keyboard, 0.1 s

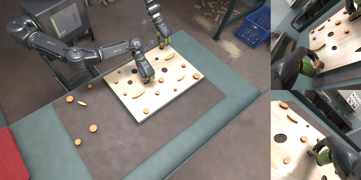R 76 869 594, 2 100 -3, 59 -3 -80, 9, tips 15 36 124, 24 60 125, 6 60 125, -10 43 56, -22 42 51. L 177 858 865, 3 100 -2, -72 3 69, 23, tips 15 -29 124, 24 -68 125, 6 -67 125, -10 -43 56, -22 -42 51. Base. Camera 937, 0 86 51, 100 0 0

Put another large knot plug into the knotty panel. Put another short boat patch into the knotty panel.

R> f1 x9 thumb 0 -2 1 middle 0 1 0 L> f3 x15
